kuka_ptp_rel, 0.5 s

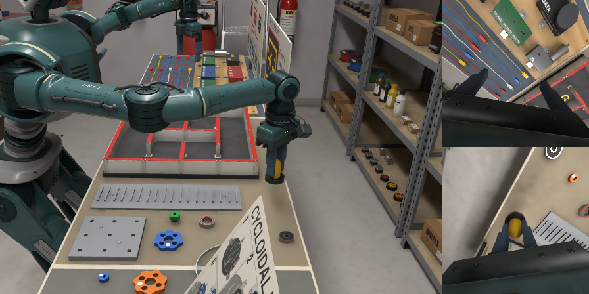R joints 88 23 -82 46 -96 94 -112, 627 -237 936, 1 0 -100, -71 -70 -1, 25. L joints 100 81 -81 103 -84 109 -122, 386 438 1037, 0 0 -100, 57 -82 0, 110. Torso joints 357. Base. Camera 463 -1153 1448, 3 89 -45, 100 -2 3

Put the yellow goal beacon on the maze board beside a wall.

R: PTP_REL {A1 2.25, A2 -0.51, A3 0.44, A4 -0.85, A5 0.47, A6 2.31, A7 -0.29}
R: GRIP(0.0)
